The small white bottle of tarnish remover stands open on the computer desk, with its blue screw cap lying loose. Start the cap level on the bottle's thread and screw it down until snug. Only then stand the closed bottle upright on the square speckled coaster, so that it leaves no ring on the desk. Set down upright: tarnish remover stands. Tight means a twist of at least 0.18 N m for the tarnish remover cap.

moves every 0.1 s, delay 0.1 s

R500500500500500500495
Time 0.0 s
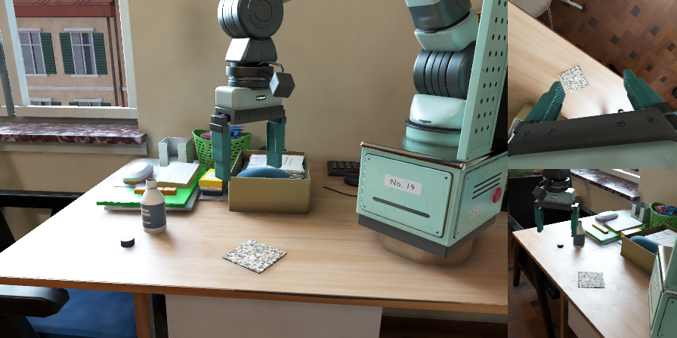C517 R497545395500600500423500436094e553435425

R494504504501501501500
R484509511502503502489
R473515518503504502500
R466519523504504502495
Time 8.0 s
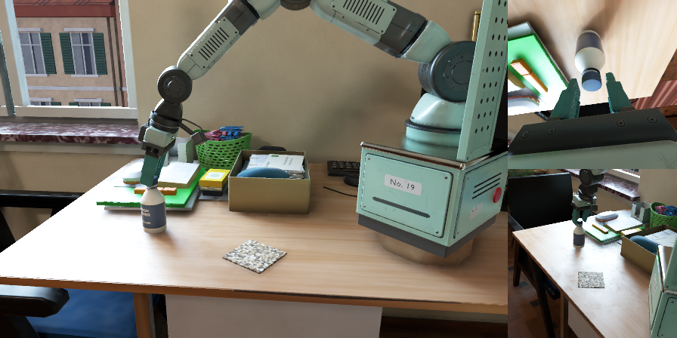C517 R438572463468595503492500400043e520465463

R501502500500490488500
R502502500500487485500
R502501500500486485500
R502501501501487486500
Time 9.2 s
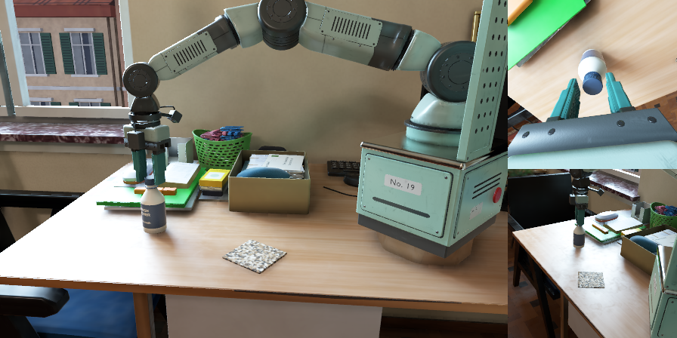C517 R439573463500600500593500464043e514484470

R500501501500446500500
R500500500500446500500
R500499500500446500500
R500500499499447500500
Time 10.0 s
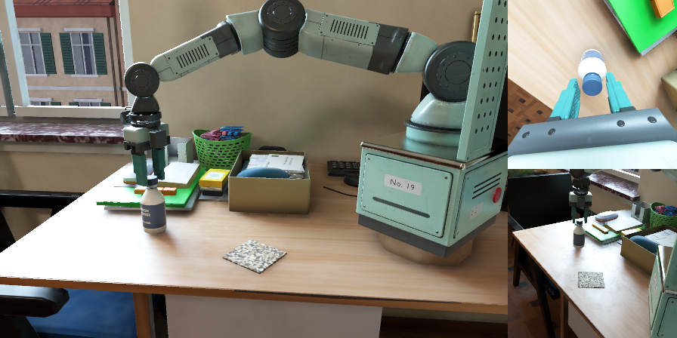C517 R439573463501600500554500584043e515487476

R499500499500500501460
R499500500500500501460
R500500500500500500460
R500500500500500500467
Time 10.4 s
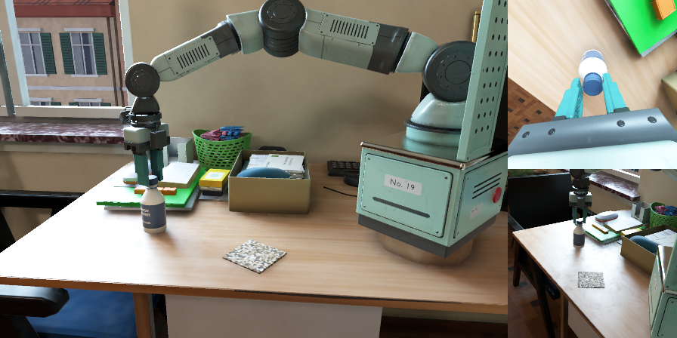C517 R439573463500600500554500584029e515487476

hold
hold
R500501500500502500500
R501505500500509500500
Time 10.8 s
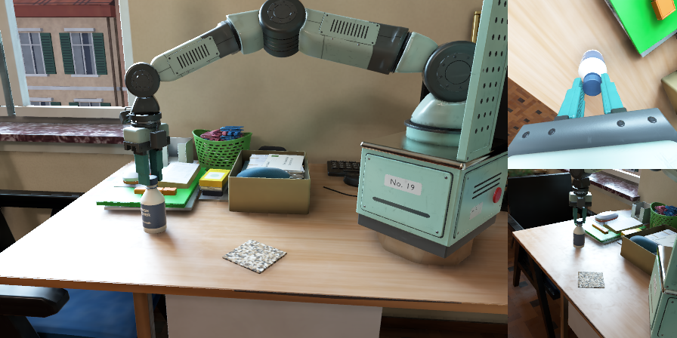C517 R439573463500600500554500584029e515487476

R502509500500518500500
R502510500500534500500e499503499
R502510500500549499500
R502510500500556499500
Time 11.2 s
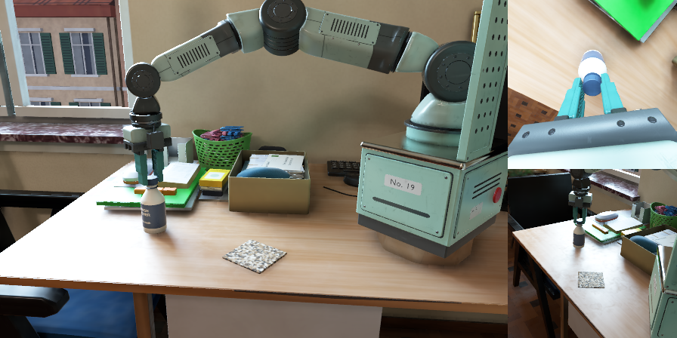C517 R439573463499600500580500560029e515486475

R502510499500558500500
R501510499500558500500
R501510499500558499500
R501510499500557500500
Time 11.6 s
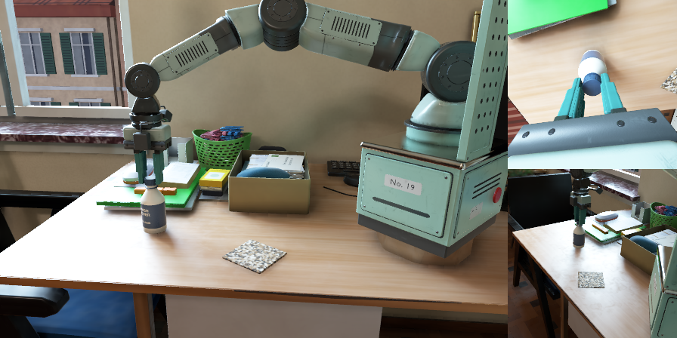C517 R439574463500600500598500480029e514484472

R501510499500557500500
R501509500500557500500
R501509500500557500500
R501509500500558500500
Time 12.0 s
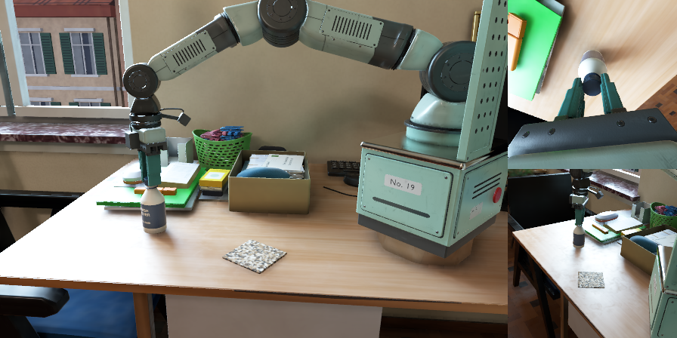C517 R439574463500600500551500414029e514483467

R501509500500558500500
R501509500500559501500
R501509500500557500500
R501509501500558500500
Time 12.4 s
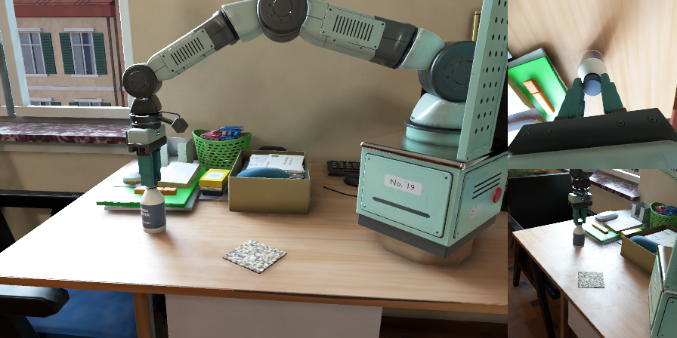C517 R439574463500600500471500404029e514481463

R501508501500557500500
R501508501500557500500
R501508501500559500500
R501508501501557500500
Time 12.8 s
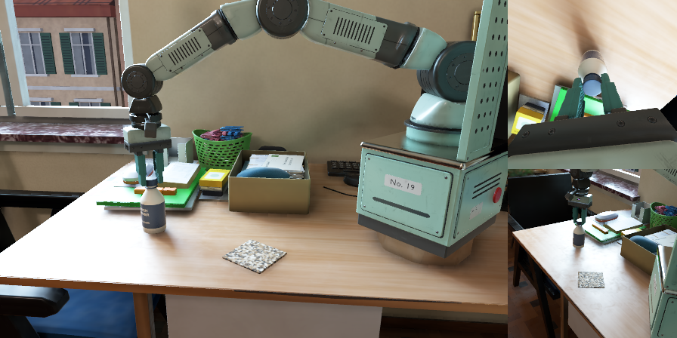C517 R439574462500600500409500458029e513481458

R502507501500555500500
R501504501500540500500
R500501501500523499513
R500500500500510499500
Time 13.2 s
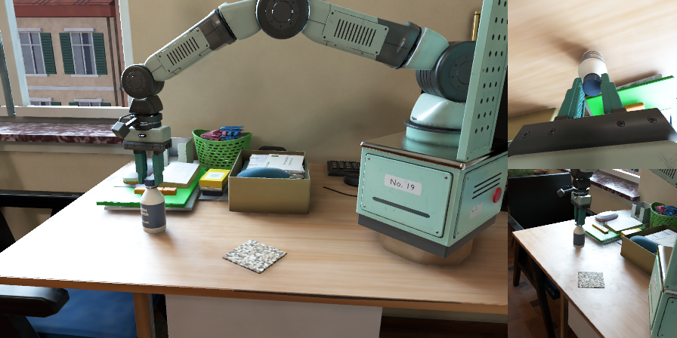C517 R439574463500600500403500522029e513481454

hold
hold
R500499500500499500500
R500492500500492500500
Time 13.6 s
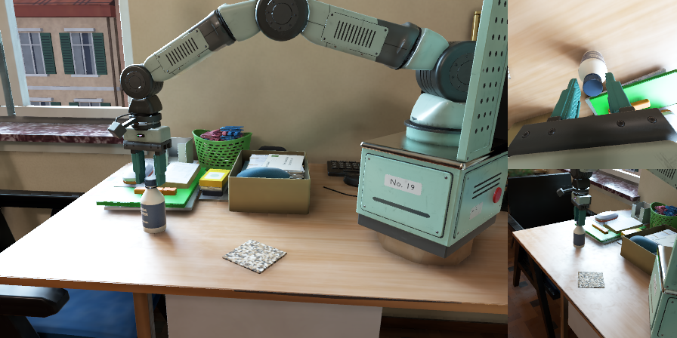C517 R439574463500600500404500528042e513482453

R500485500500483500500
R500488501500472500500
R500496500500467500500
R500500500500477500500
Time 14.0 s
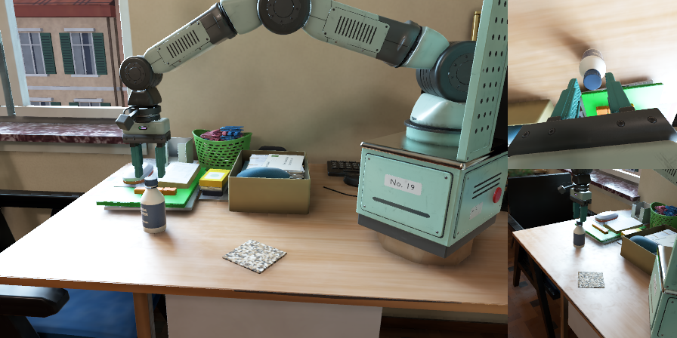C517 R439570463500600500400500498042e513479455

hold
hold
R500500500500500500473
hold
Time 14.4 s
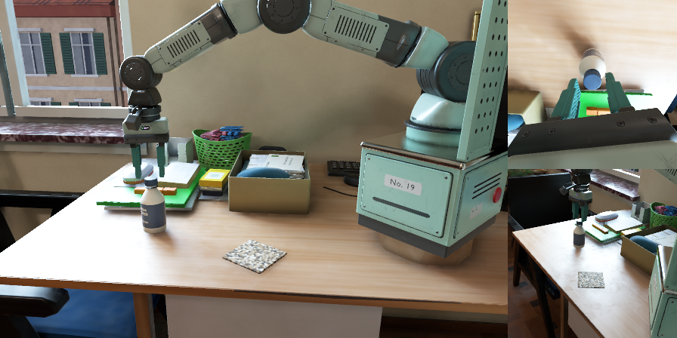C517 R439570463500600500401500484042e514479456

hold
hold
hold
hold
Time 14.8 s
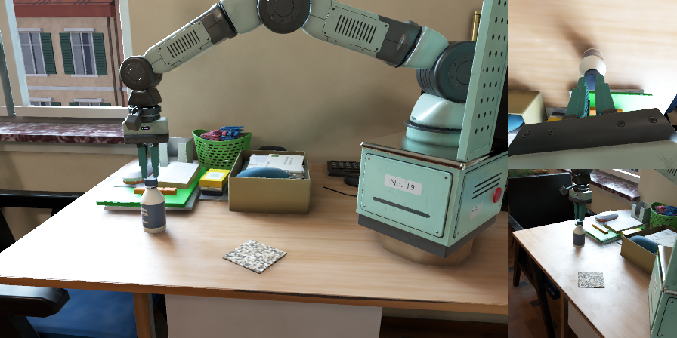C517 R439570463500600500401500484015e514479456

hold
R500503500500501500500
R500506500500503500500
R501508500500507500500
R502510499500512500500
R504517500500516500500
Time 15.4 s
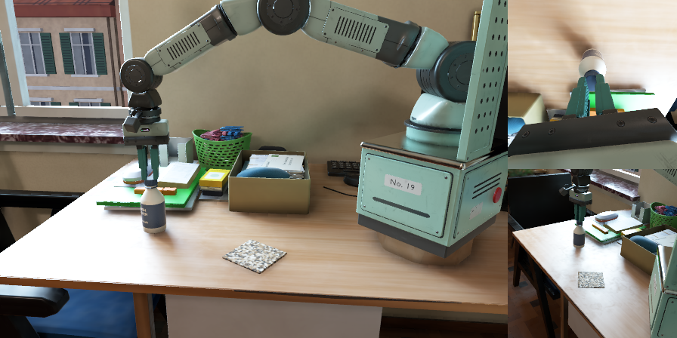C517 R439571463500600500401500489015e513480455

R505523499500521499500
R506524499500532499500
R500501500500498500500
hold
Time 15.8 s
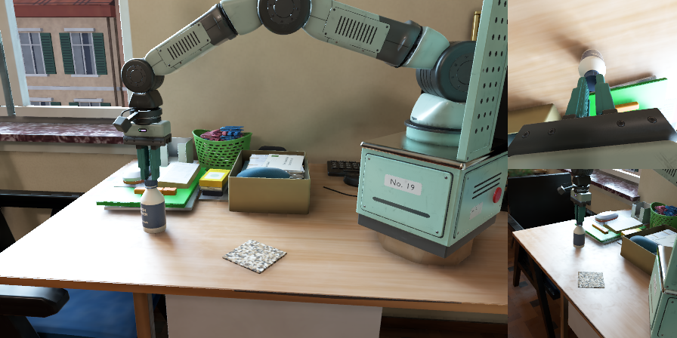C517 R439571463498600500402498520015e514479453

hold
hold
hold
R500499499
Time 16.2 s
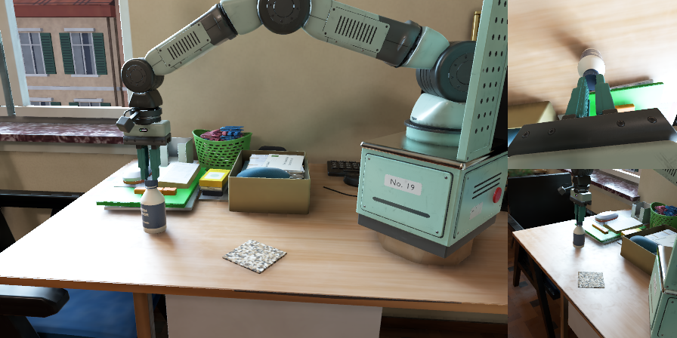C517 R439571463499600500400499506015e514479454

R501497500500500499528
R500496500
R500498500
hold
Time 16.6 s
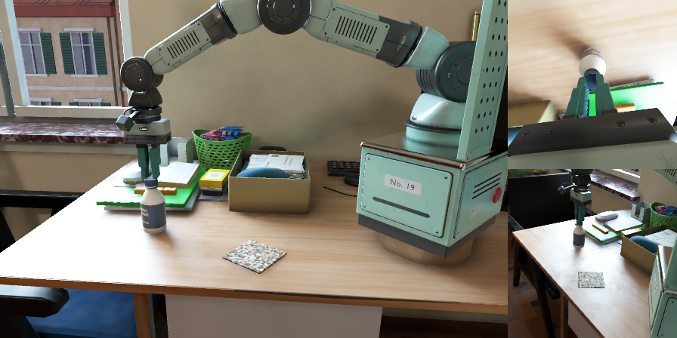C517 R439570463500600500400500506015e514479454

hold
hold
hold
hold
R500507500
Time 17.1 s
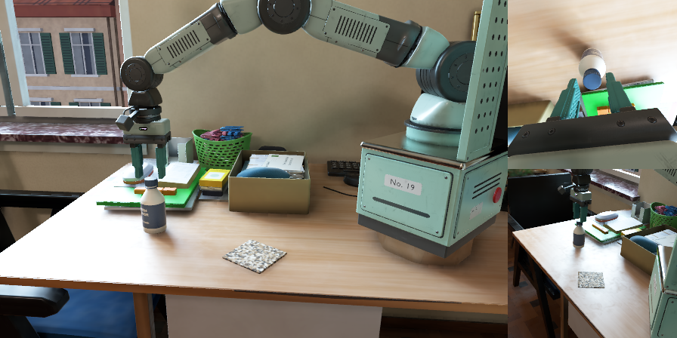C517 R439570463500600500400500506043e514479454

R500514500500500500460
R500511500500500500460
R500504500500500500460
R500500500500500500467
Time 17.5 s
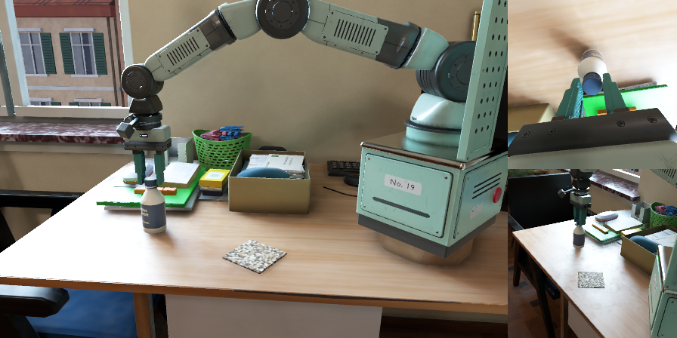C517 R439574463500600500400500506029e513481454

R500500500
hold
R500498500
R501491500500498500500
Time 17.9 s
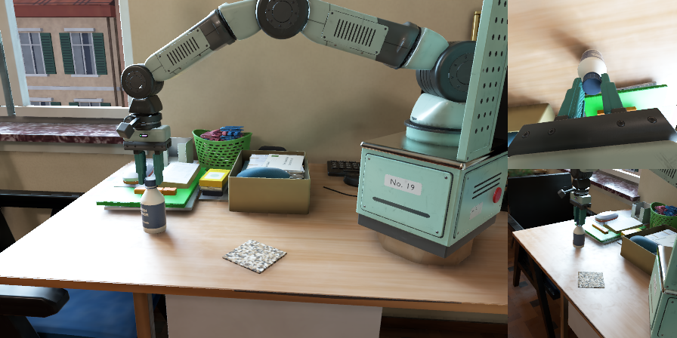C517 R439574463500600500400500506029e513481454

R502482499500497500500
R510476494500496500500
R521477488500496499500
R532482482500496500500
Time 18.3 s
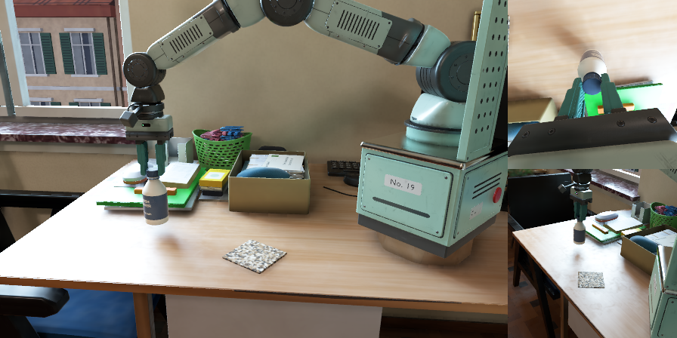C517 R442567461500600500400500501029e515475454

R541490479500496500500
R544495477500496499500
R545497476500496499500
R544498477500496499500
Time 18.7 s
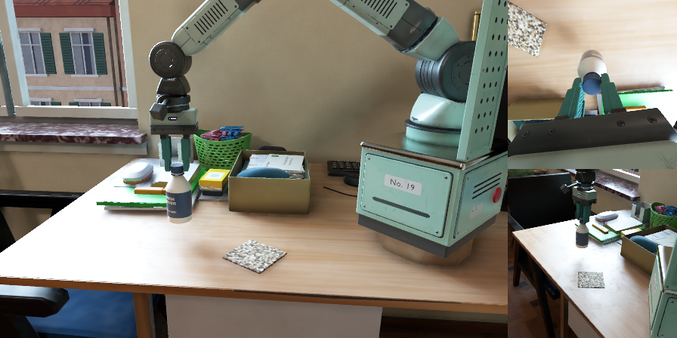C517 R459563452500600500400500495029e524458449

R545499477500496500500
R545499477500496500500
R545500477500496499500
R542503478500496499500
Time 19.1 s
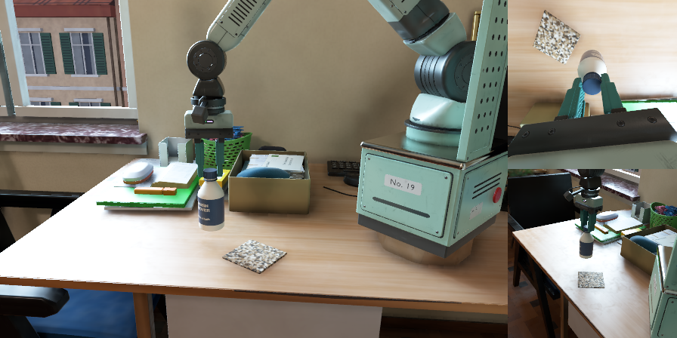C517 R478562442499600500401499489029e534446444

R542506478500496499500
R536509481500496500500
R528511485500496500500
R520511489500496500500
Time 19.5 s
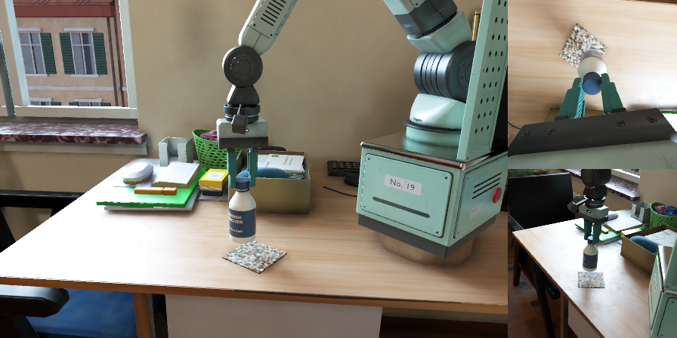C517 R494566434499600500401500483029e541440439

R514510492500497499500
R508506495500498499500
hold
hold
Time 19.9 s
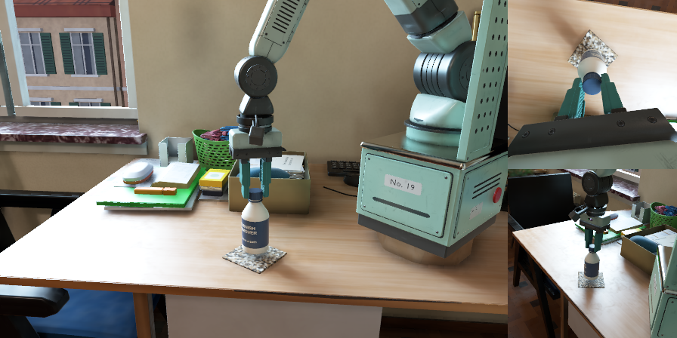C517 R500569431500600500402501479029e541440437

hold
hold
R500505501
R500511501
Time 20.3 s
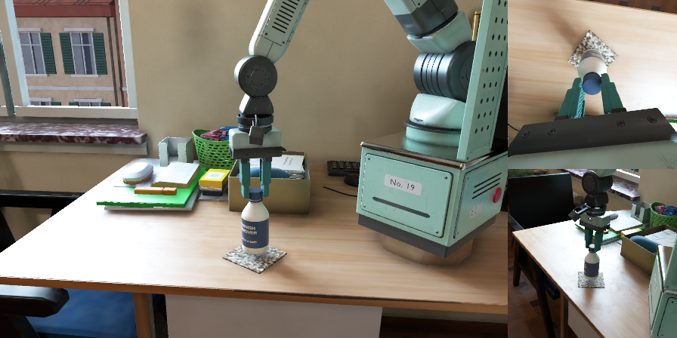C517 R500569431500600500402500479029e541440437

R500511500
R500507500
R500503500
hold
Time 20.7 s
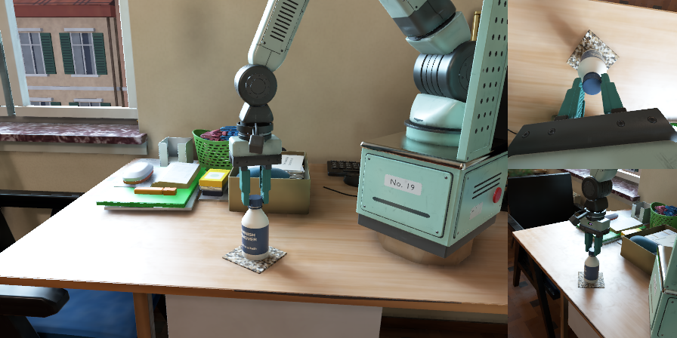C517 R500573431500600500402501479029e538443436

hold
R500502500500500500517
hold
hold
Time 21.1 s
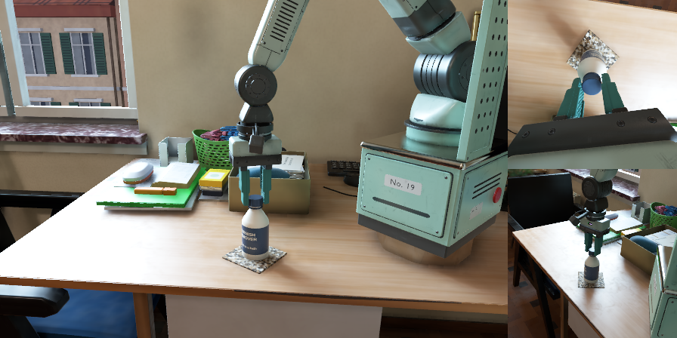C517 R500573431500600500402501479038e538443436

hold
R500495500500500500524
R500486500
R500476500
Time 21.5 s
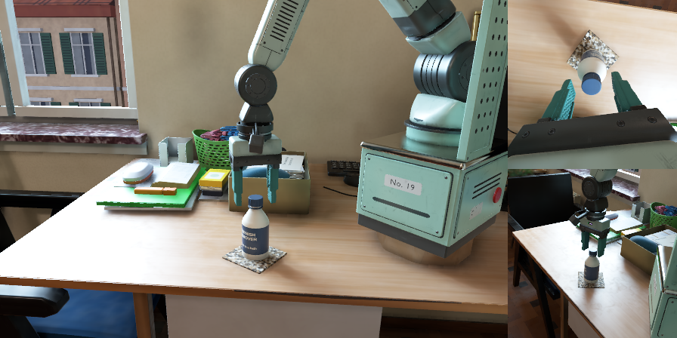C517 R500572431500600500402501479067e538443436

R500469500
R500466500
R500465500
R500473500
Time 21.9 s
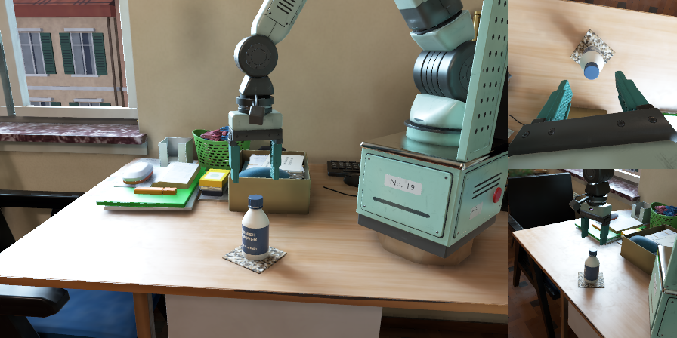C517 R500559431500600500402500479070e546436438

R500487500
hold
hold
hold
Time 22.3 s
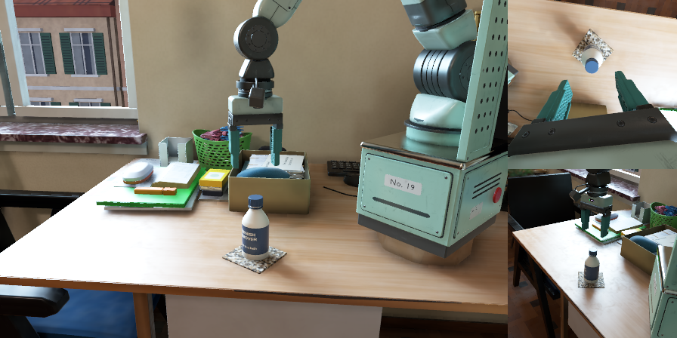C517 R500553431500600500402500479070e551432439

hold
hold
hold
hold
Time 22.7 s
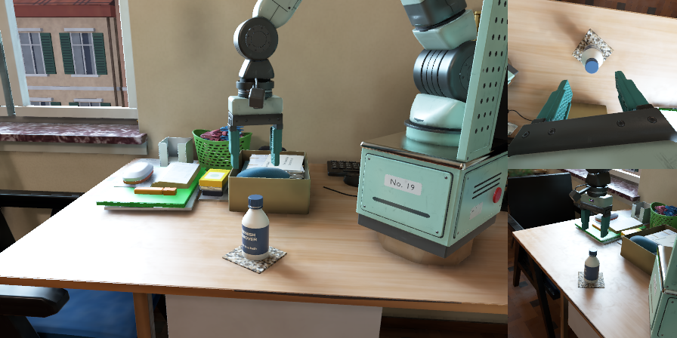C517 R500553431500600500402501479070e551432439

hold
hold
hold
hold
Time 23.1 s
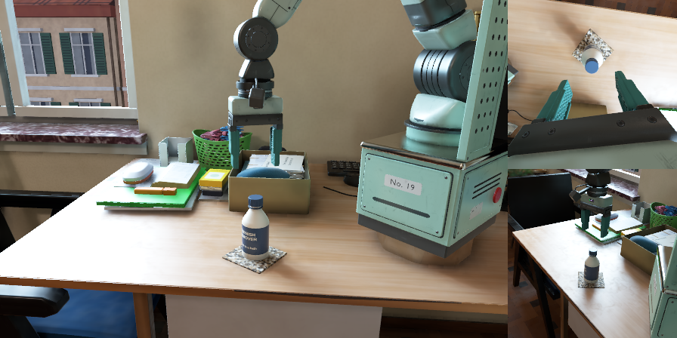C517 R500553431500600500402501479070e551432439

done
